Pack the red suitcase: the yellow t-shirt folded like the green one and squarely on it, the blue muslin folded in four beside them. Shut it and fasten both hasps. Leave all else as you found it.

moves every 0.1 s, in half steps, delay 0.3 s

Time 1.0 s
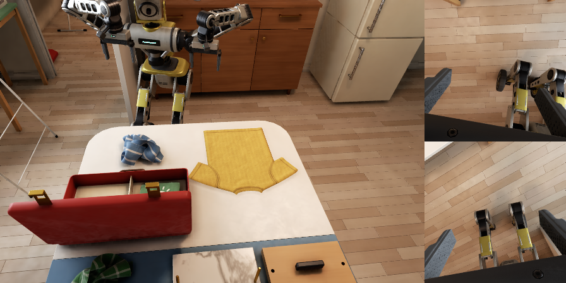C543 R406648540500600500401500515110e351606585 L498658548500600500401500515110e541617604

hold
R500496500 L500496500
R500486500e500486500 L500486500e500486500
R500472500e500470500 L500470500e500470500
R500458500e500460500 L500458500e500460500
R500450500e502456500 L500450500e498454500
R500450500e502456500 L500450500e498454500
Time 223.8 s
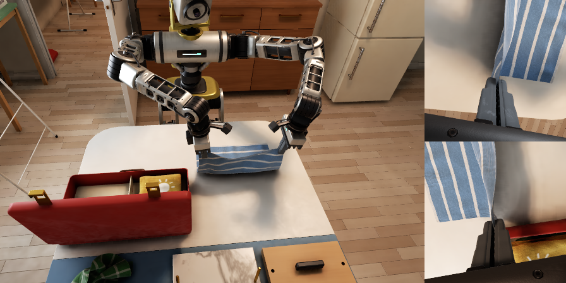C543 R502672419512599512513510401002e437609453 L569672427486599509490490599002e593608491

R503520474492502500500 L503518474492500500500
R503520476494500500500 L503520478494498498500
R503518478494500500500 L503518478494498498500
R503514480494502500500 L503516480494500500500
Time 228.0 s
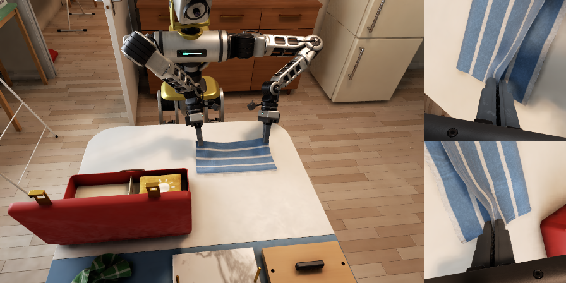C543 R498696459519580443501442419002e452598460 L564696466496580441482558580002e613629549

R500500500
hold
L502502502
R500504504504500500500 L504512510
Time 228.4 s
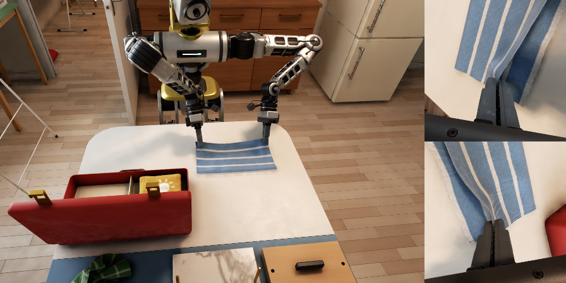C543 R497698460518578440501439421002e453601460 L564697466496580440482559579002e613628549

R500512506506500500500e488518490 L507522518502500498500
R498516508e488530486 L505524518
R498518510e494534488 L502522514
R500516510e494530488 L500516510
R500510506e492524490 L500510506
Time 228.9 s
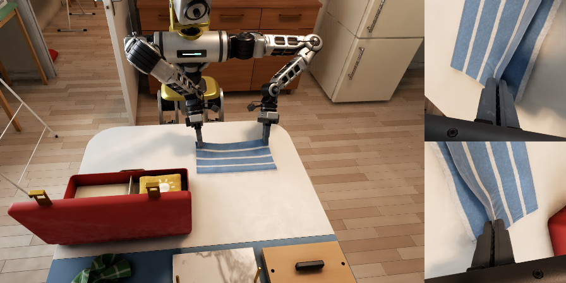C543 R497700461518580443501441419002e451604458 L565700469496580440483558580002e613628550

hold
R500502500
hold
hold
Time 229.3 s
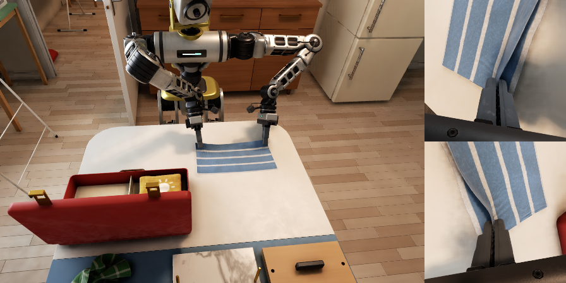C543 R497703463518580443501442419002e450610456 L565703471496580441483558580002e613629550

R500498498502500500510 L498498500498500502510
R500498498502500502512 L498498498498500502512
R500496498 L500496498
R500496498
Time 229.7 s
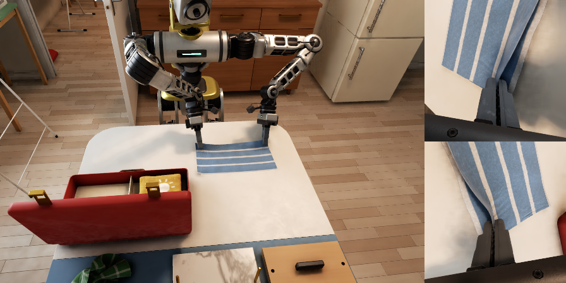C543 R497703463518580443501442419004e450609456 L565703471496580440483558580003e613629550

L500498498
L500498500502500500500
R500496510504498500500 L506498508508500500500
R499494520508498500500 L511496516514502502500
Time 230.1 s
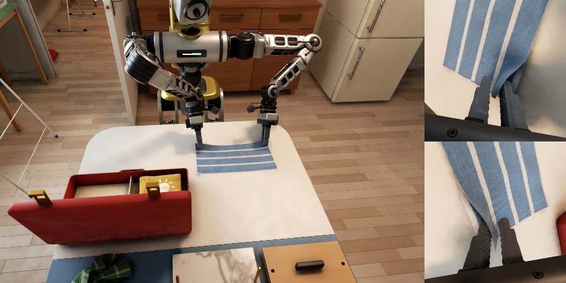C543 R497702462518580443501442419014e450609456 L565702470496580440482559579014e613628551

R497490524512498500500 L519494523520504503500
R495488526518498503500 L527490525522504503500
R497480524522498503500 L533484523526502503500
R497470520526496503500 L537474517530504503500
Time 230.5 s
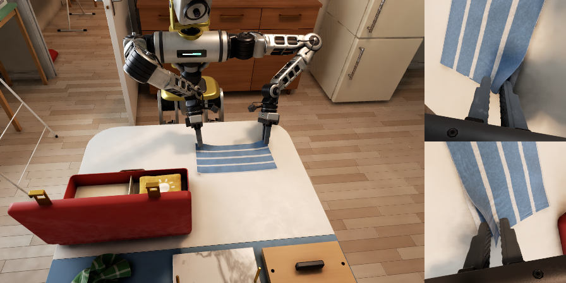C543 R497701465518583447502445416014e448607456 L566701473494584446483552583014e612628555

R498458514530496505500 L538456507534506505500
R500452508528496505500 L536444499534504505500
R502468504518496501500e466470507 L520462497522504503500
R500488502
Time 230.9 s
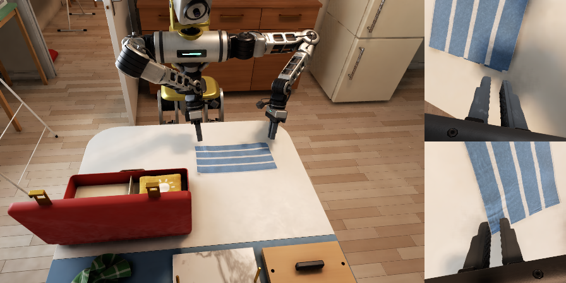C543 R496695470517591462505461408014e439601456 L574697477491593465484534593014e611627558

L500500500
hold
R502500498500502500503
R506498496502508500500 L500500500
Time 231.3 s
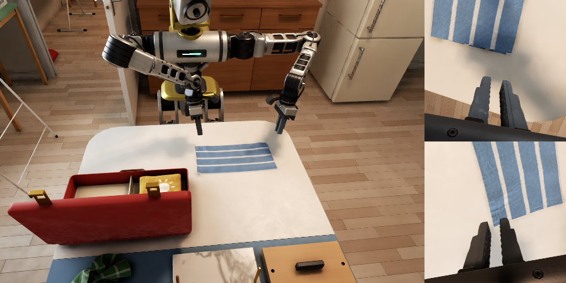C543 R496690471517595473508472404014e435597457 L578690476489597477486521597014e612627555

R512494492506516500500
R518492491508520498503
R520490489506522498506
R520490489506524498500
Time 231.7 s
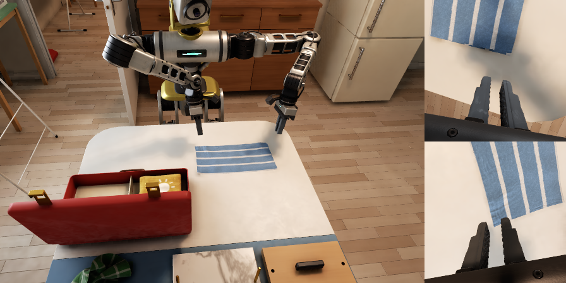C543 R497689470516595473504473404017e435597457 L578690476489597477486521597014e612627555

R522490489508526498504
R522492487510528498500
R524494487510530498504
R524496487510530498500
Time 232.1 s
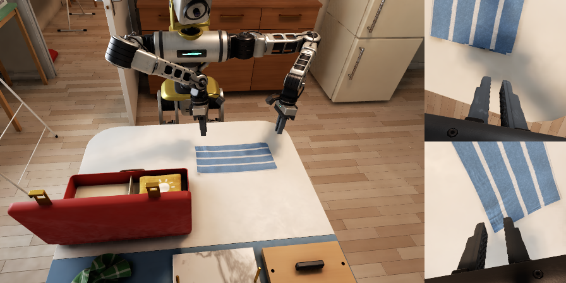C543 R502687467512597477484479404027e437598457 L578690476489597477486521597014e612627555

R527498485510530498504
R529500485508532498500
R529500485508534498504e526506503
R529502485508536498500
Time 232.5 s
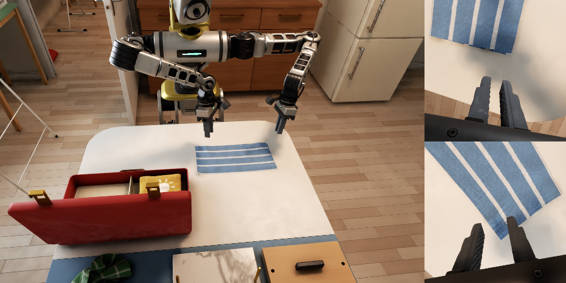C543 R507686465509598481465486408035e441601456 L578690476489597477486521597014e612627555

R529504485508536498504
R530504487508534500500
R531504485508534500504
R529506485508534498500
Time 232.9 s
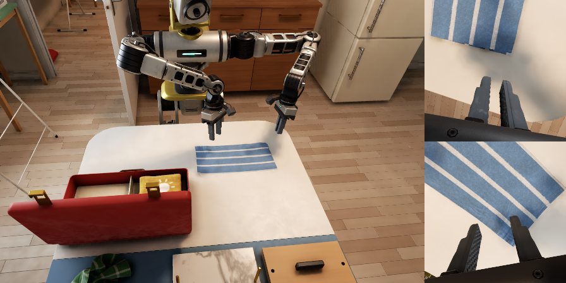C543 R513686461505599486441492419043e446603457 L578690476489597477486521597014e612627555

R527506485506534498504
R526506487506534498500
R526508489508532498500
R524510489506532498500e526512507
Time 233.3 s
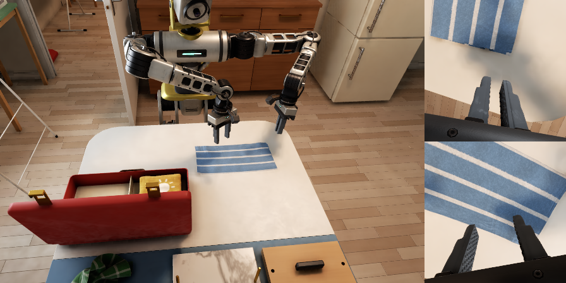C543 R520687458503600491422497437051e452607457 L578690476489597477486521597014e612627555

R522514489504530500500
R520518491504528500500
R518524493506528500500
R518528493504526500500
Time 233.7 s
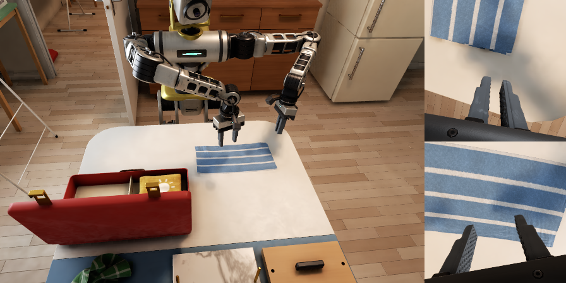C543 R526690455501600496408500461051e457610458 L578690476489597477486521597014e612627555

R516528493502524502500
R514528494502522502500
R512524494502518500500
R508514496502510500500
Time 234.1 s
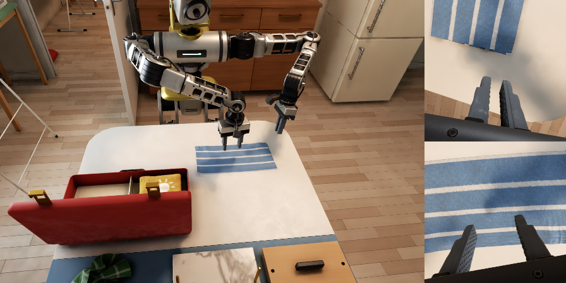C543 R529695454500600499403500478051e462616459 L578690476489597477486521597014e612627555

hold
hold
hold
R498514502500500498500
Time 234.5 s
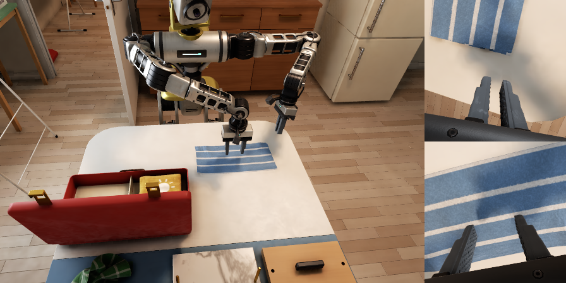C543 R532699453499600500401499489051e464619460 L578690476489597477486521597014e612627555

R498526502e494522496
R500526500e494530496
R500520500e498522498
R500512500498500500500e498508500
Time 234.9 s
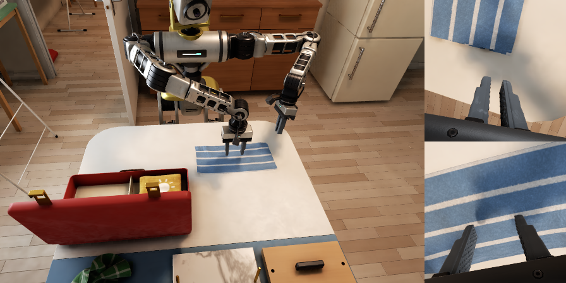C543 R531702453500600501401500488051e464622460 L578690476489597477486521597014e612627555

R500504500e500502500
Re498498500
hold
hold
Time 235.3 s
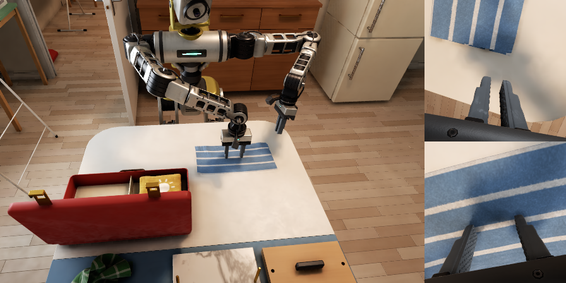C543 R531704453500600500401500488051e464624460 L578690476489597477486521597014e612627555

R500504500
R500506500
R500508500
R500508500
R500508500
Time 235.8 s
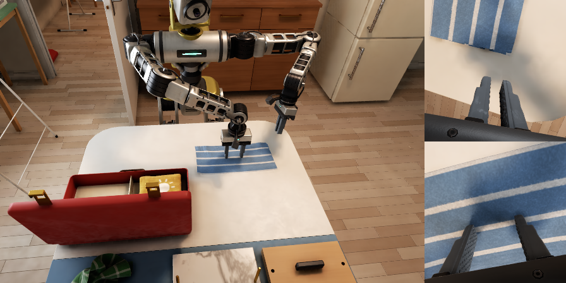C543 R531705453500600500401500488051e464625460 L578690476489597477486521597014e612627555

R500508500
hold
hold
hold
R500506500500500500497
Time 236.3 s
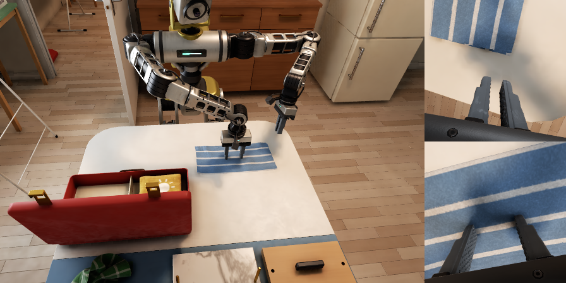C543 R531706453500600500401500489051e464625460 L578690477489597477486521597014e612627555

R500506500500500500497
R500506500500498500497
hold
R500506500500500500497
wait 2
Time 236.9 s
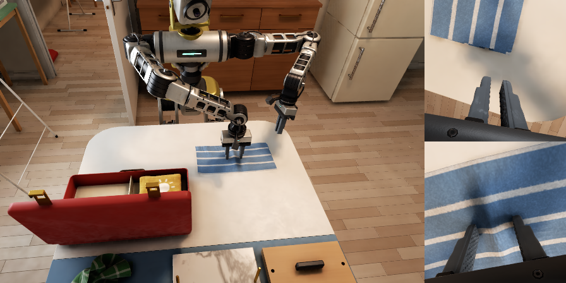C543 R531706453500600500401500488045e464626460 L578690477489597477486521597014e612627555

hold
R500506500500500500495
hold
hold
hold
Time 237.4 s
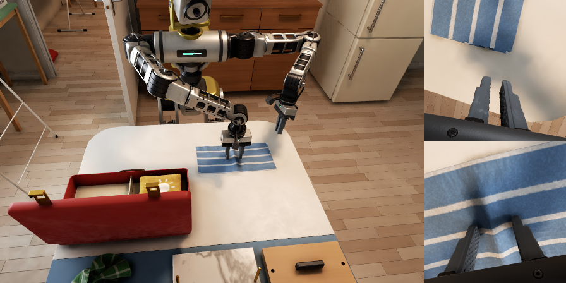C543 R531706453500600500401500488038e464626460 L578690477489597477486521597014e612627555

R500506500500500500495
hold
hold
hold
R500506500500500500495
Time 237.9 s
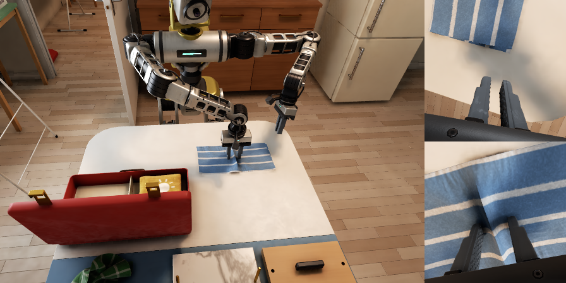C543 R531706453500600500401500488033e464626460 L578690477489597477486521597014e612627555

hold
hold
hold
R500506500502500500495
hold
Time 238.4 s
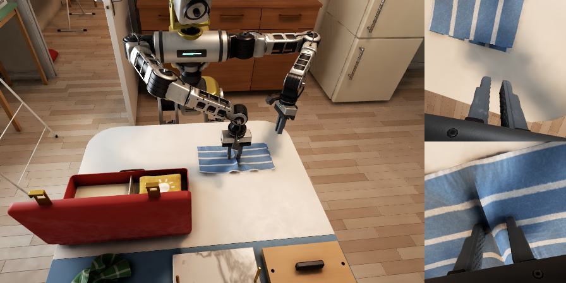C543 R531706453500600500401500488029e464626460 L578690477489597477486521597014e612627555

R500506502500500500497
hold
R498506500500500500497
hold
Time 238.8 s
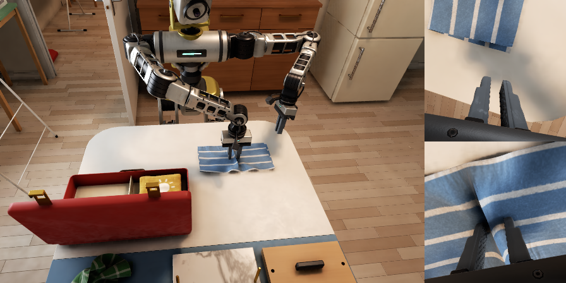C543 R531706453500600500401500488022e464626460 L578690476489597477486521597014e612627555

hold
hold
R500506500500500500495
hold
R500508500
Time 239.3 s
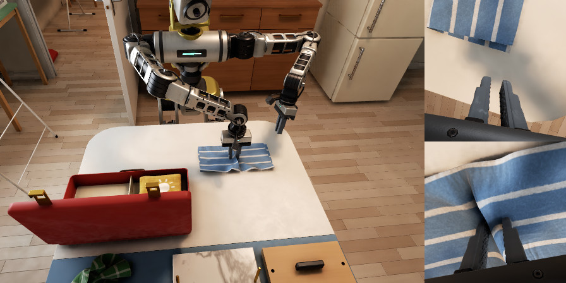C543 R531706453500600500401500488019e464626460 L578690477489597477486521597014e612627555

hold
R500508500500500500495
R500506500
hold
R500506502500498500497
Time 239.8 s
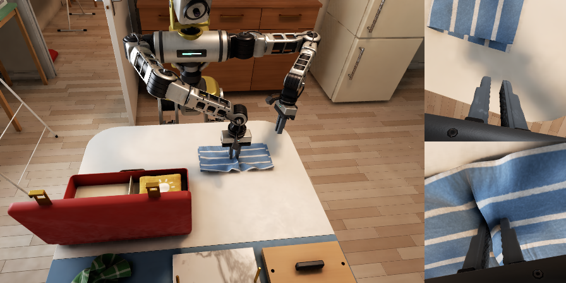C543 R531706453500600500401500489011e464626460 L578690477489597477486521597014e612627555

R500508502500498500497
R500508500500500500497
hold
R498506500
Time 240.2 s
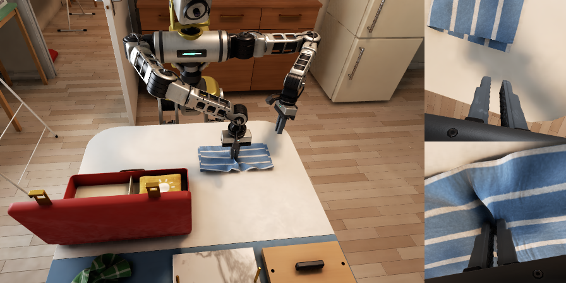C543 R531706453500600500401500488006e464626460 L578690477489597477486521597014e612627555

hold
hold
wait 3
R498508500
hold
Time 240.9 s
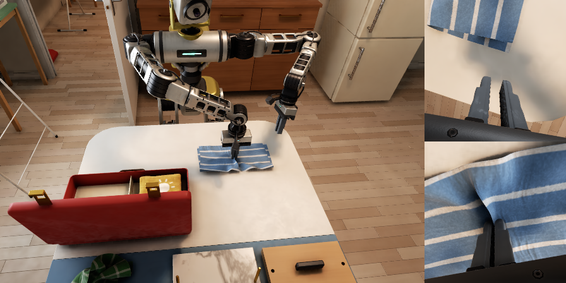C543 R532706453501600500401501488002e464626460 L578690477489597477486521597014e612627555

R498506500
hold
hold
hold
hold
hold
hold
hold
hold
hold
R498508500
hold
R498506500
hold
hold
hold
hold
hold
hold
hold
hold
hold
R498508500
hold
R498506500
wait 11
R498508500
hold
R498506500
hold
hold
hold
hold
hold
hold
hold
hold
R498506500500500500512
hold
hold
hold
R498506500502500502513
hold
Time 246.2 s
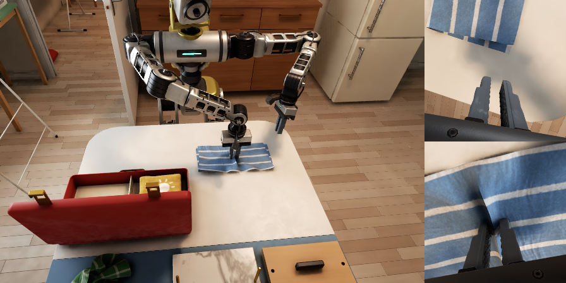C543 R532706453501600500401501488014e464626460 L578690477489597477486521597014e612627555

R498504500500500500500
hold
R498504500500500500514
hold
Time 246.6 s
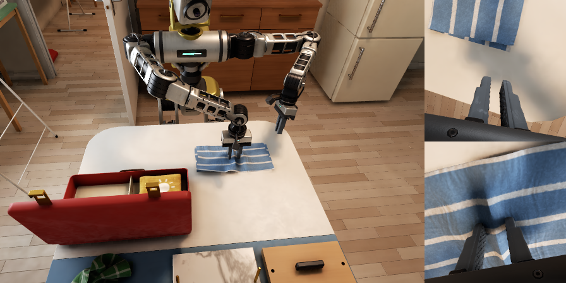C543 R531706453500600500401500488026e464626460 L578690476489597477486521597014e612627555

hold
hold
R498504500500500500513
hold
hold
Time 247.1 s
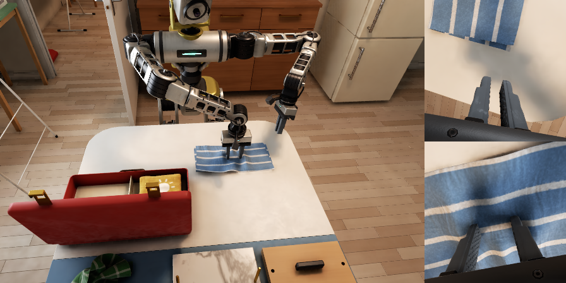C543 R531706453501600500401501488040e464626460 L578690476489597477486521597014e612627555

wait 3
R498478500 L502498498504492502503
R498454500500498502500 L504494496506484502507
R492444500500492500500 L504492494506480502500
R480448497500486498500 L504494494506480502505
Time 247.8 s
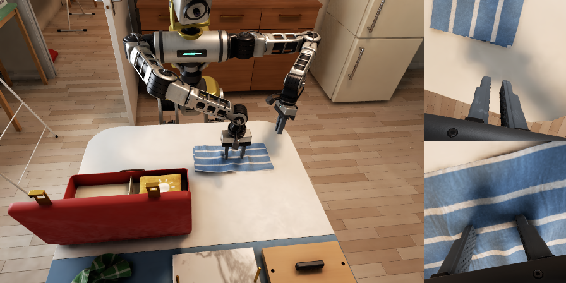C543 R531704453500600500401500488053e463625459 L578690476489597478483520597017e612627554

R456450495500482498500 L504494490508478502500
R436452494500478498500e427458477 L504494490508476502504
R420458493500476498500e415460479 L502494490508476502500
R414468495502474496500e409468483 L502496488508474502507
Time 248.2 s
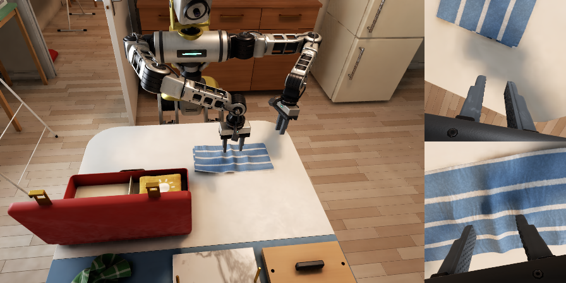C543 R526692452501600500402501479053e456618457 L579688475490598481468515594026e613627551

R418482495500472496500 L500500486508472502500
R422492495498468496500 L499500484508472502506
R426496495498466496500 L499500482506470500500
R428496496498466496500 L497500480506468500507
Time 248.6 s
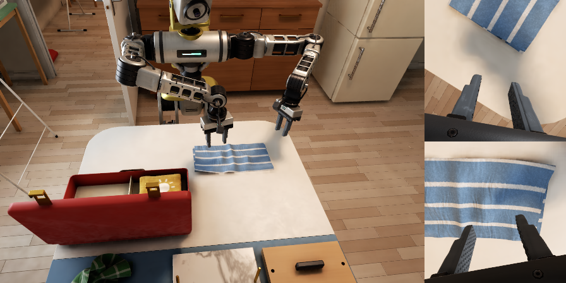C543 R509685451504600500408504460053e437610453 L579687472492599485450509586037e613626546

R428498498498466496500 L495500480506468500500
R426498497498464496500 L493500480508468502507
R424500497498464496500e421502517 L491500478508468502500
R424500497498464496500e419500523 L491500480506466500500
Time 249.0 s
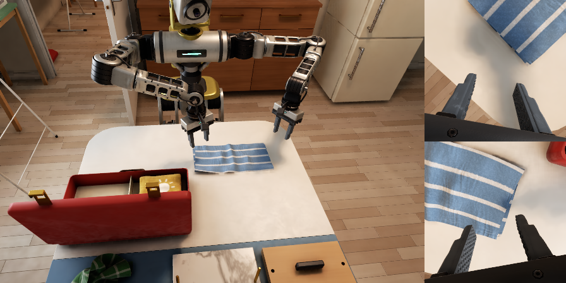C543 R492684451508600500422506438053e418610453 L579687468494599489431504572050e614626539

R424498497498464496500e415504529 L491500482506466498500
R422500497498464496500e419510533 L489502482506468500500
R420502495496464496500e417512541 L487504484504468500500
R418504495496466494500e416514549 L486504486504468498500
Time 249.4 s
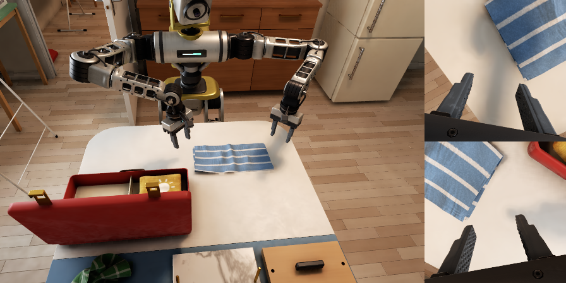C543 R476684450512599500442507419053e400611458 L577687464496600493415500553057e613626531

R418506495496466494500 L484504485504468498500
R418508495494466496500 L482506485504470498500
R420512495494468496500 L482510487504472498500e493494468
R422514495496470496500 L480510489504472500500
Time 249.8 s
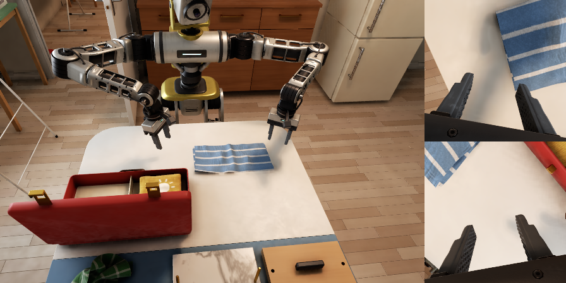C543 R458685449517599501466507406053e382614469 L574688460498600495405499530057e612626524

R424516495496472496500 L480510489504474500500
R428516496496472496500 L480512489504476498500
R432514496496474496500 L478516489502476498500
R436514494494476496500 L476524489502478500500
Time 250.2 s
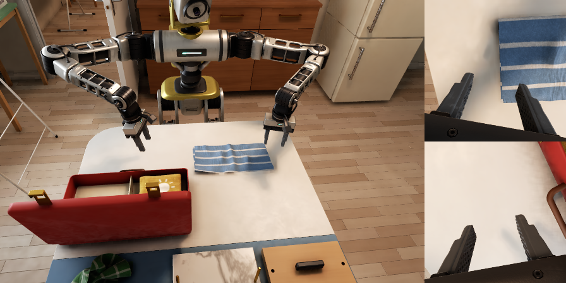C543 R441687448520598502488504401053e368619482 L569690457499600498400499510057e610626517

R440514494494478496500 L476532489500480500500
R448512496496482496500 L476534491500482500500
R470508499498488498500 L486522496
R490502500
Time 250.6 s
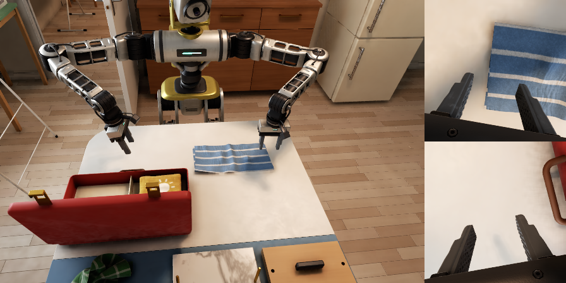C543 R425691447524597502508500400053e361622493 L564696455500600500400500491057e608627511

L500500500
hold
L498502500
L498514500500498502500
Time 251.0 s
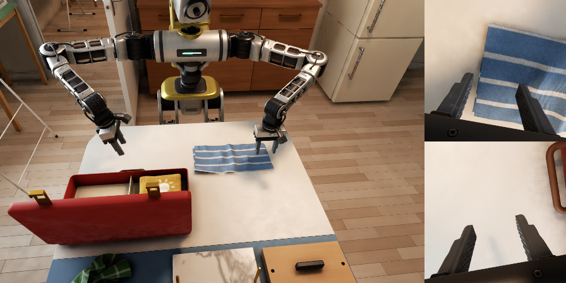C543 R422692447524597502512499401053e360623496 L563698454500600500401500488057e607628509

L496526500500498504500
L496530500500500504500
L498526500
L500514500e500498498
hold
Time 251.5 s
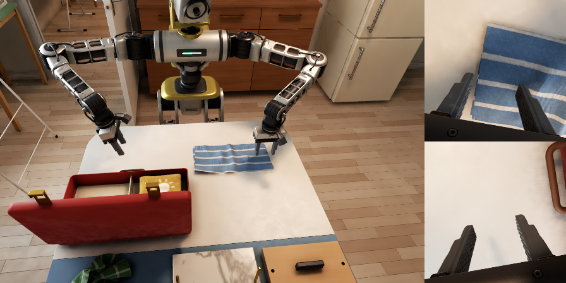C543 R423692447524597502512499401053e360623496 L562702454498600500401498488057e607630509

hold
hold
hold
L500504500
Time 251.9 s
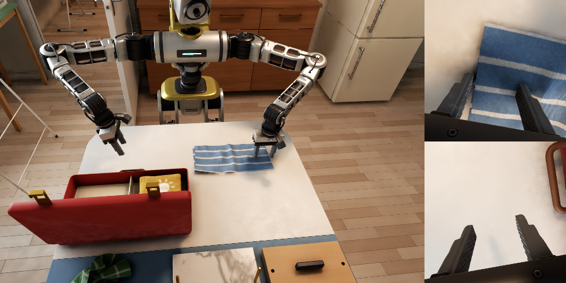C543 R423692447524597502512499401053e360624496 L562704454498600500401498488057e607630508

L500508500
L500508500
L500508500
L500508500
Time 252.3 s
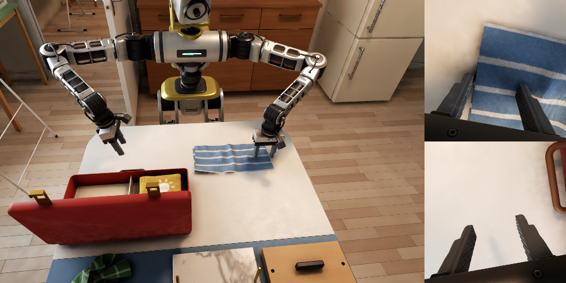C543 R423692447524597502512499401053e360624496 L562705454498600500401498488057e607630508

L500508500
L500508500500500500500
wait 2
L498508500500500500496
L496506500
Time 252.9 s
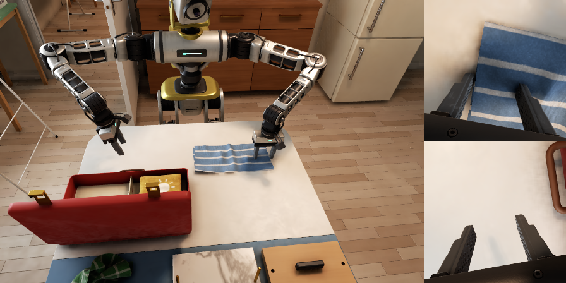C543 R423692447524597502512499401053e360624496 L562706454498600499401498488057e607631508

L494506500500500500494
L494506500
L494506502500500500495
L492506502
L494508502502500500495
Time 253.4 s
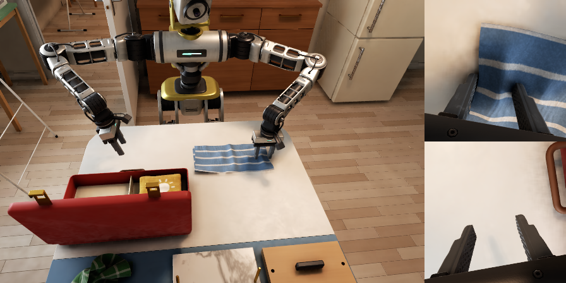C543 R423692447524597502512499401053e360624496 L561706454498600499401498488047e607631508

L492508500
L494506500502500498495
L494506502
L494508502500500500495
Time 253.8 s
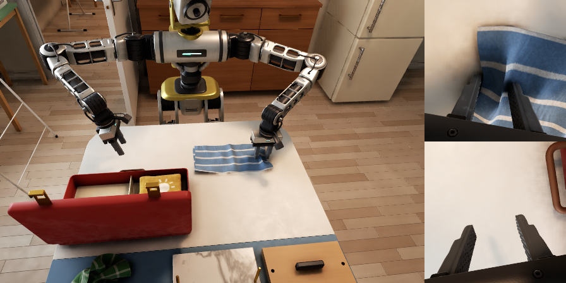C543 R423691447524597502512499401053e360624496 L560706454497600499401497487037e606631507

L492508502
L494506502500502500495
L492506502
L494506502502500498494
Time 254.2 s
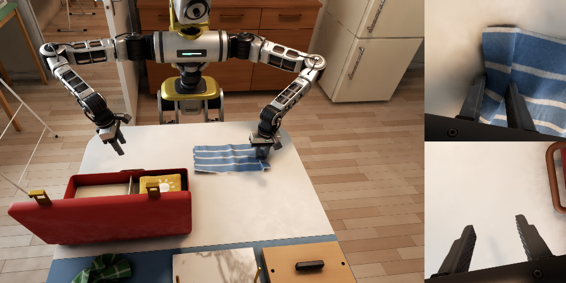C543 R423691447524597502512499401053e360624496 L558706454497600499401497487026e606631506

L494508500
L492508500500500500494
L492508502
L492508502502500500493
